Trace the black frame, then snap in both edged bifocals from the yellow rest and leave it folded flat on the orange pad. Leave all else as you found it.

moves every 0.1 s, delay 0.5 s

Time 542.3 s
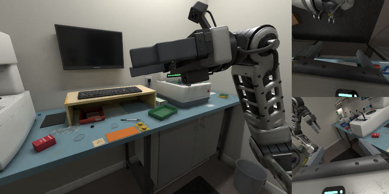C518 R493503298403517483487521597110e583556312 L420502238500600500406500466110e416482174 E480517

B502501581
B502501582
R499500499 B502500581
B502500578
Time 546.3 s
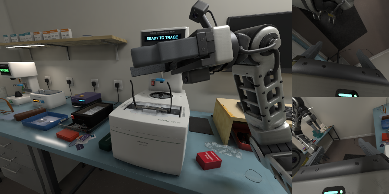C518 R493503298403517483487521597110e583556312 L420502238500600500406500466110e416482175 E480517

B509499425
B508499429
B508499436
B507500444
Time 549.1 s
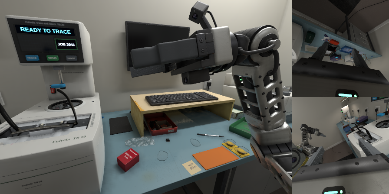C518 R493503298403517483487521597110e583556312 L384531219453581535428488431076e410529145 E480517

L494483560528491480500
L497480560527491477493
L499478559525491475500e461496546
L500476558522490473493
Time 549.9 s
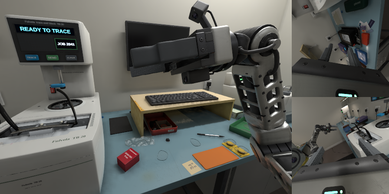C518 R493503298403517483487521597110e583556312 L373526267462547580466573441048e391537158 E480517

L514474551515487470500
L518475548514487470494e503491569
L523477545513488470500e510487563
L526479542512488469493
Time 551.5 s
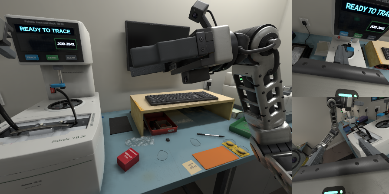C518 R493503298403517483487521597110e583556312 L406497338476547585596502527000e390528257 E480517

L492507534
L493504526
L496501517
L497501511
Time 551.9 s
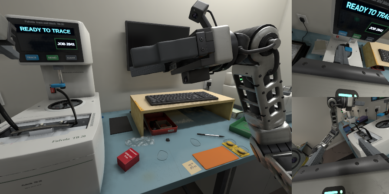C518 R493503298403517483487521597110e583556312 L406497339476547585596500527000e391529259 E480517

L497500508
L497499507
L498499505
L500499501
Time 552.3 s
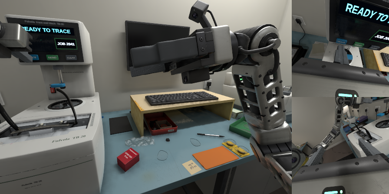C518 R493503298403517483487521597110e583556312 L403500352476547585596500527000e395528263 E480517

L507497490
L515494479
L522491480501501500500
L525489488502502500500
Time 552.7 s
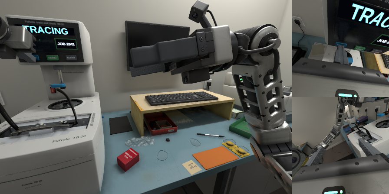C518 R493503298403517483487521597110e583556312 L402500355476547585596500527000e397528264 E480517

L528487497503503501500
L530485502503503501500
L531484504503503501500
L529485505503503501500
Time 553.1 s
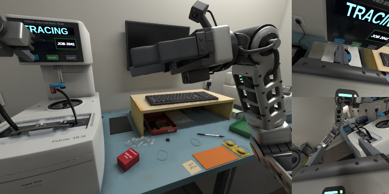C518 R493503298403517483487521597110e583556312 L407498350476547585596500527000e396527263 E480517

L517491503
L506497501501501500500
hold
hold
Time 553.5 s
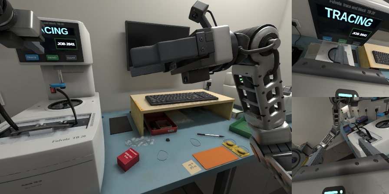C518 R493503298403517483487521597110e583556312 L419492348479543588597500523000e399525265 E480517

R486512504500514495486
R471525508500528490473
R467529509500533489500e494465507
R469528510500533489486 Le502501502
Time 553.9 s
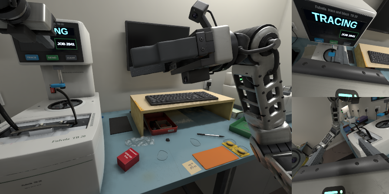C518 R493503298403517483487521597110e583556312 L425489350481540589598500521000e403522267 E480517

R470528510500533489500
R471528509500534489486
R472527508501534489500
R472527507501534489487e425451498
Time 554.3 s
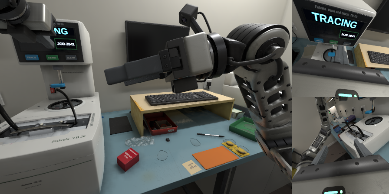C518 R485510301404526508514521597083e585550312 L425489350481540590598500521000e403522267 E480517

R473527506500534489500e429446485
R475525506501533489493e436446474
R477520509501527491500e449458472
R479515512501519493500e464471475
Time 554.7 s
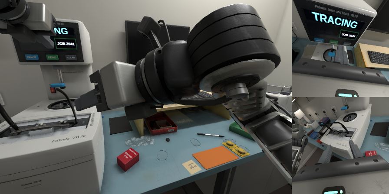C518 R473522305424540551561515578055e568532319 L425489350481541589598500521000e403522267 E480517

R480509517500510496500e481479481
R480503521e493484486
R480500522e497493494
R482500521e495501499 L500500500
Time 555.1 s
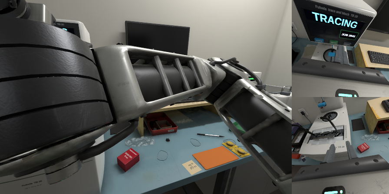C518 R461533308464549579591502541035e538511314 L425489350481540590598500521000e403522267 E480517

R488501513
hold
hold
hold
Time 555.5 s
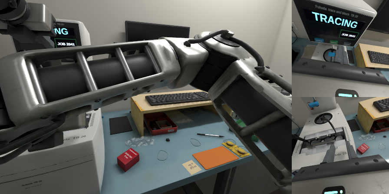C518 R452536316477550584596497527035e528501305 L425489350481540590598500521000e403522267 E480517

hold
hold
hold
hold
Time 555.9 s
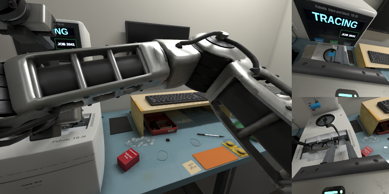C518 R448536320477550583596497528035e526501304 L425489350481540590598500521000e403522267 E480517

hold
hold
hold
hold
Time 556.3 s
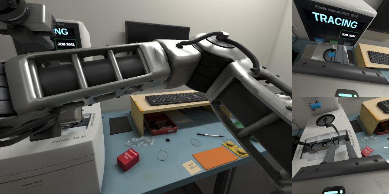C518 R448536320477550583596498528035e526501305 L425489349481540590598500521000e403522267 E480517

hold
hold
hold
hold
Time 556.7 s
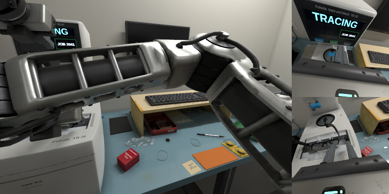C518 R448536320476550583596498529035e526501305 L425489349481540590598500521000e403522267 E480517

hold
hold
hold
hold
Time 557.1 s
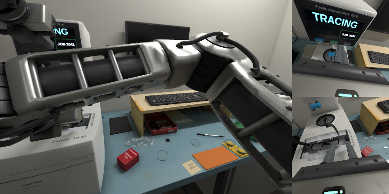C518 R448536320477550583596498528035e526501305 L425489349481540590598500521000e403522267 E480517

hold
hold
hold
hold
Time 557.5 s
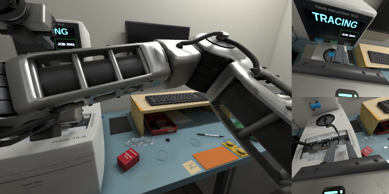C518 R448536320477550583596498528035e526501305 L425489349481540590598500521000e403522267 E480517

hold
hold
hold
hold
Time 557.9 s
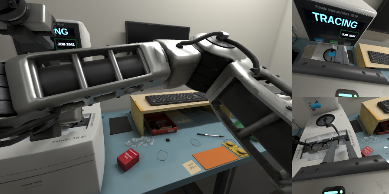C518 R448536320477550583596498528035e526501305 L425489349481540590598500521000e403522267 E480517

hold
hold
hold
hold
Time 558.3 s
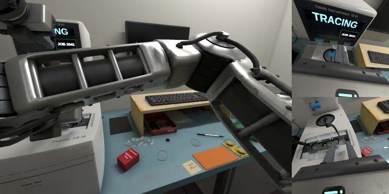C518 R448536320476550583596498528035e526501305 L425489349481540590598500521000e403522267 E480517

hold
hold
hold
hold
